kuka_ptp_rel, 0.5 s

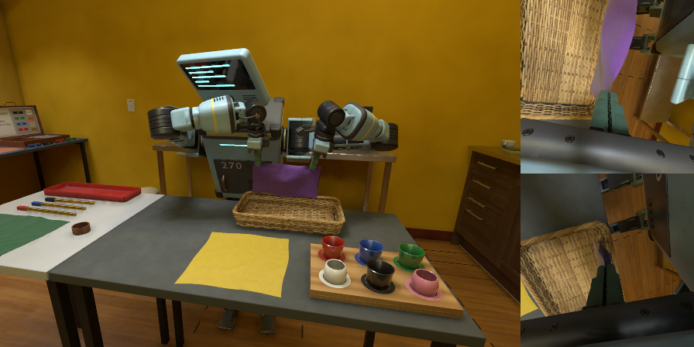R joints 136 -2 -79 102 125 -90 21, 264 90 201, -34 2 -94, -94 5 34, 2. L joints 141 78 -84 133 -45 105 -27, 273 297 200, -33 -19 -92, -94 5 32, 2. Torso joints 351. Base. Camera 1232 221 435, -95 -12 -27, -13 99 1

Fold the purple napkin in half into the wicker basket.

R: PTP_REL {A1 -9.70, A2 1.12, A3 -6.06, A4 1.31, A5 -5.36, A6 4.10, A7 -3.06}
R: GRIP(0.0)
L: PTP_REL {A1 -11.04, A2 0.11, A3 -5.64, A4 0.71, A5 -9.42, A6 -5.40, A7 -4.10}
L: GRIP(5.8)
